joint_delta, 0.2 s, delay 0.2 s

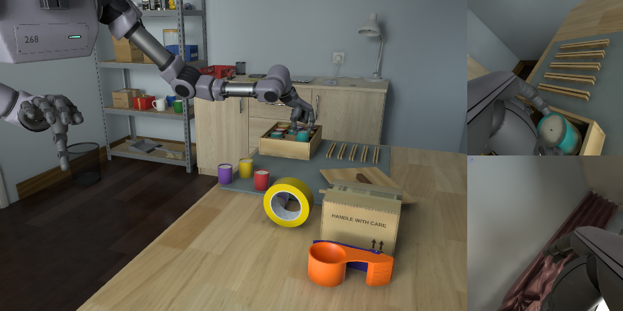R joints -17 9 140 146 36 -149, 475 -245 296, 80 -29 -53, 53 -7 84, 96, tips 15 -12 123, 26 105 124, 5 106 125, -16 106 122, -40 102 103. L joints 22 33 67 0 -71 58, 522 627 105, 1 -1 -100, -42 -91 1, 25, tips 15 -19 124, 23 -74 126, 5 -45 63, -12 -42 56, -28 -40 51. Torso joints 459. Base. Camera 1071 -591 496, -54 77 -35, 82 57 -2

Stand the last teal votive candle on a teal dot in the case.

R500499500500500500500 L504482447481550507485t502482496i498518496m500500500r500500500l500500500
